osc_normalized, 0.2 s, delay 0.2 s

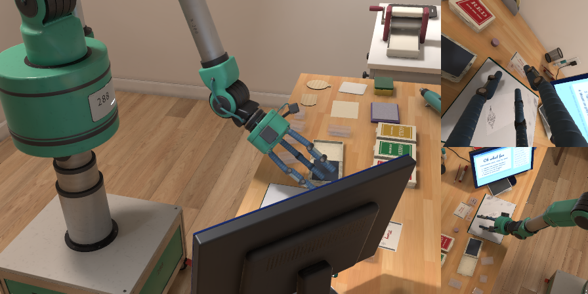R 844 -169 96, 82 -16 -55, 55 -4 83, 60. Camera 957 -1205 826, -29 80 -53, 95 31 -4

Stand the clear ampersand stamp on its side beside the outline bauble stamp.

[0.081, -0.028, -0.072, -0.002, -0.140, 0.105, 0.07]
